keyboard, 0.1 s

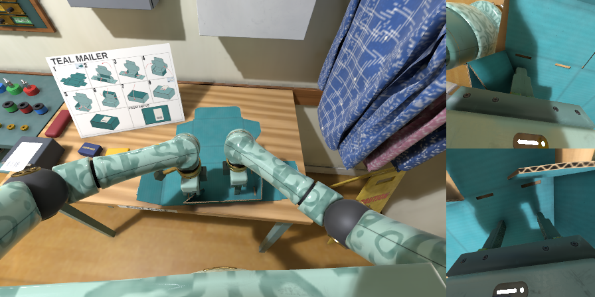R 44 642 317, 1 100 0, 4 0 -100, 65. L -88 632 281, 5 100 -8, -4 8 100, 0. Base. Camera 1456, 0 81 58, 100 0 0

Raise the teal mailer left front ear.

L> d1 s2
